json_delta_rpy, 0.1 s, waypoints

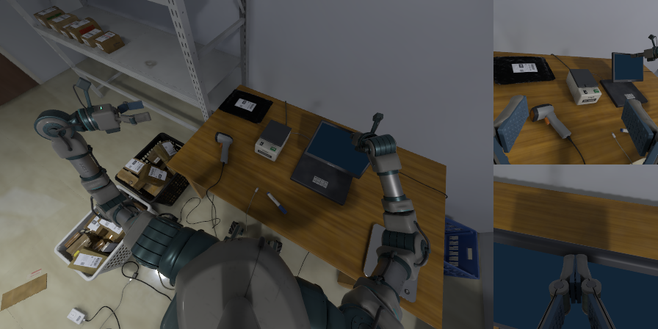R 724 -242 953, 73 9 -68, 12 -99 0, 0. L 357 492 1160, 80 -54 -25, -48 -84 27, 96. Base. Head 23 62. Camera 108 28 1557, 43 18 -89, 39 -92 0

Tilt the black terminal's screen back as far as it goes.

{"right": {"position": {"x": -18.4, "y": -7.8, "z": 10.0}, "rotation": {"roll": 0.0, "pitch": -0.4, "yaw": -0.1}}, "left": {"position": {"x": 1.5, "y": -0.5, "z": -0.6}, "rotation": {"roll": 0.1, "pitch": 0.0, "yaw": 0.0}}, "base": {"forward": 0.1, "left": 0.0, "turn_left": 0.0}}
